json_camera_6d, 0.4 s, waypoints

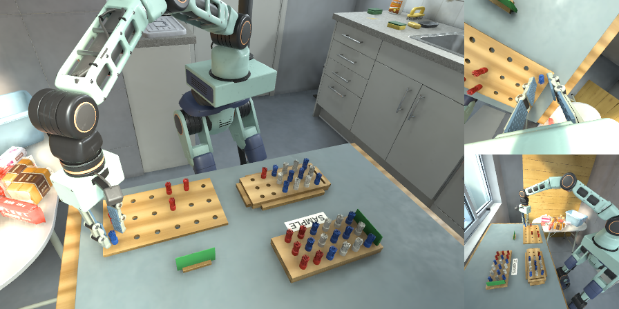R -252 159 585, -4 78 62, -44 55 -71, 30. Base. Camera 563, 4 -78 -63
{"arm": {"position": [-0.252, 0.159, 0.585], "rotation": [0.899, 0.298, -0.322, -0.437, 0.550, -0.712], "gripper": 0.030}, "base": [0.000, 0.000, 0.000]}

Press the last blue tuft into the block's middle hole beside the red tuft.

{"arm": {"position": [-0.252, 0.167, 0.592], "rotation": [0.899, 0.299, -0.322, -0.437, 0.546, -0.714], "gripper": 0.030}, "base": [0.000, 0.000, 0.000]}
